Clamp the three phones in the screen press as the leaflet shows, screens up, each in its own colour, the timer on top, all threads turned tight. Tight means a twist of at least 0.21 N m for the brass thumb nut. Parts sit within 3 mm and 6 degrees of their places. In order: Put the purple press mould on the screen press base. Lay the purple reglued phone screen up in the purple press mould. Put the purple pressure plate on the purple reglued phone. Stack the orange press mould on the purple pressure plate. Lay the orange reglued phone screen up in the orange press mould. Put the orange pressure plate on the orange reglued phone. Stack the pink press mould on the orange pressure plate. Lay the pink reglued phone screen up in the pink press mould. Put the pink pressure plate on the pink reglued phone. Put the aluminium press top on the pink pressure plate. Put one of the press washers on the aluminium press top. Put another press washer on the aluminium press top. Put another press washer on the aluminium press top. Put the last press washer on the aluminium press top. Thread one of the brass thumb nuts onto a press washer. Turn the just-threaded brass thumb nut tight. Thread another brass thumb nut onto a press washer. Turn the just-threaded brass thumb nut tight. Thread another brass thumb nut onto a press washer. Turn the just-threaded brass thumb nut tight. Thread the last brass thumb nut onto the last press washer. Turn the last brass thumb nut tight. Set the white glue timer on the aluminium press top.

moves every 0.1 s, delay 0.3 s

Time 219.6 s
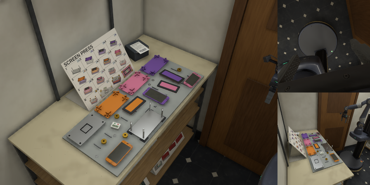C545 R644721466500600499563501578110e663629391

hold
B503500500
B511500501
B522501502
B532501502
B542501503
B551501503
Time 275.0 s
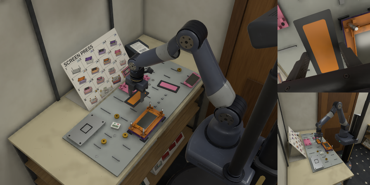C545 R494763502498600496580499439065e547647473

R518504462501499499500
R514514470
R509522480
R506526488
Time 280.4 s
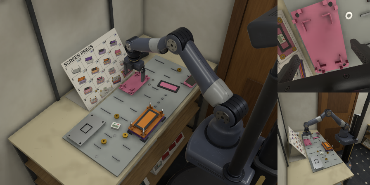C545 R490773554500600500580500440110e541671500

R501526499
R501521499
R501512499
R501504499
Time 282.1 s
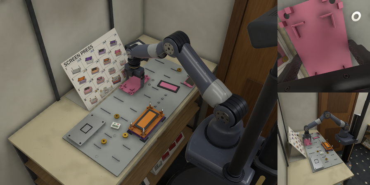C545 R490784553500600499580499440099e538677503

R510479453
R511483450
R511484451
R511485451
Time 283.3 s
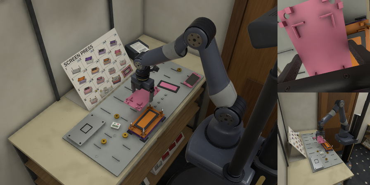C545 R502759499500600500580499440099e554641468

R506516474
R503521486
R502518495
R501510499
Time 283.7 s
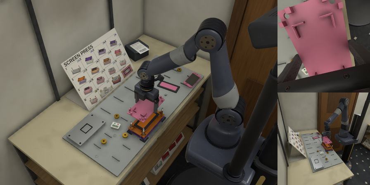C545 R506757479501600500580499440099e560636458

hold
hold
hold
hold
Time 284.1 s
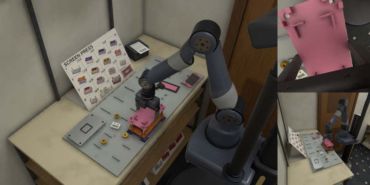C545 R507764476501600499580499440099e555638458

hold
R501499501
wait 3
R501502500
R500505500
R500509500
R501511500
R501511500
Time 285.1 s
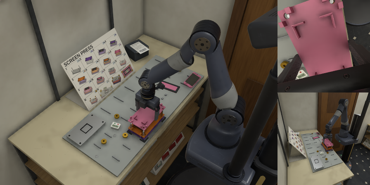C545 R507765476501600499580499440099e555639458

R501510500
R501506500
hold
hold
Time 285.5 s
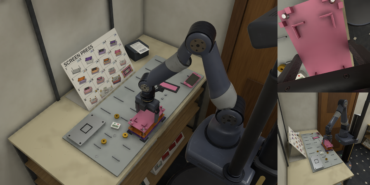C545 R507769476501600499580499440099e552641460

R501504500
R501509500
R501509500
R501507500
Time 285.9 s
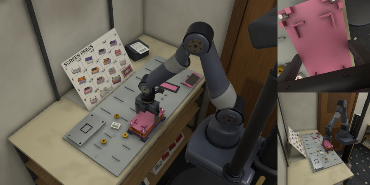C545 R507771476501600499580499440099e550641460

hold
hold
hold
R501501501500500500510
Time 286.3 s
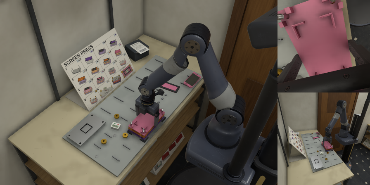C545 R507775476501600499580499440099e548643461

R501501501500500500508
hold
hold
R501495500
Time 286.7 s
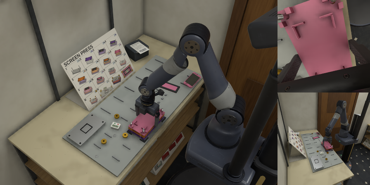C545 R507775476501600499580499440107e548643461

R501488500
R503477504501500501500
R508464510501500502500
R517466519501500502463
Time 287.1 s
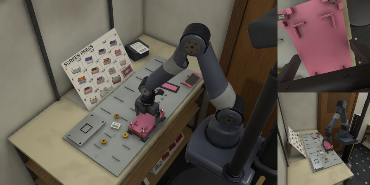C545 R507774476501600499580499440107e548643461

R526480530502500502500
R532493538502501502500
R535501540502501502500
R536506540502500502500
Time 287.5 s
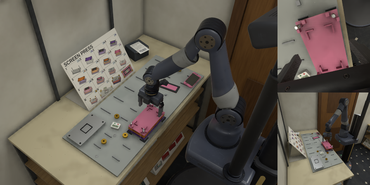C545 R512761482498600501580502440101e560637459

R535507540
R535507540502500501500
R535507540502500501500
R535507540502500502500
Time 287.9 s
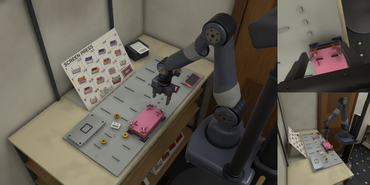C545 R527762499494600503580506440070e568635464

R535507540502500502500
R535507541503501501500
R535507541502501501500
R534507539502500501500
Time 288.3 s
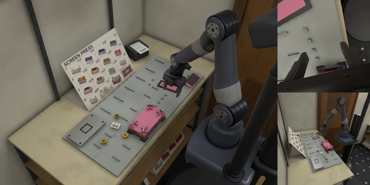C545 R542765516491599505579510440070e573636472

R535507540502500501500
R535507539502500501500
R535507539502500501500
R534508538502500501500
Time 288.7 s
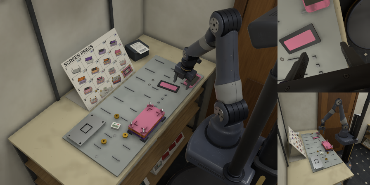C545 R557768534489599507579513440070e579639483

R532509537502500501500
R526510530502500501500
R517510519501501501500
R509508510
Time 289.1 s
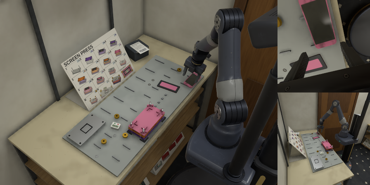C545 R572771551486599510578517440070e586644494

R503504503501500500500
hold
R500499499
hold
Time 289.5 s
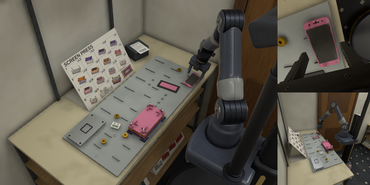C545 R579775559485598511578518440070e590649501

hold
hold
R499499499
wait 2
R500500499
hold
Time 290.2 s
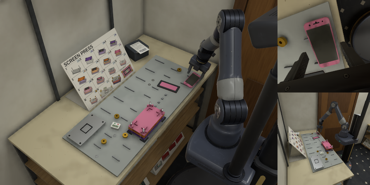C545 R578775558485598511578519440070e590649501

hold
R499504500
R499509500499500500500
R498515501
R497518502
R497515501
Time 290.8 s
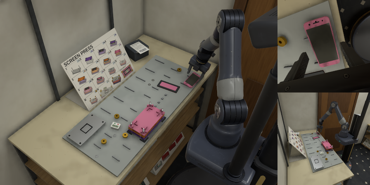C545 R578776558485598511578519440070e590649502

R498509500
hold
hold
R500500500500500500479
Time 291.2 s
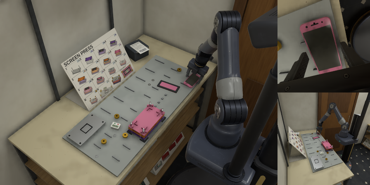C545 R577783559485598510578518440070e589654507

hold
hold
R500499499
hold
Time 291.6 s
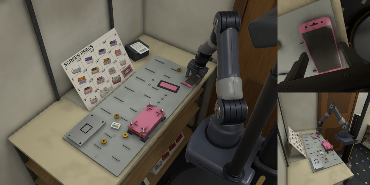C545 R577784559485598510578518440068e589654507

hold
R501495499500498500500
R501490497500494500500
R497486492499484499500
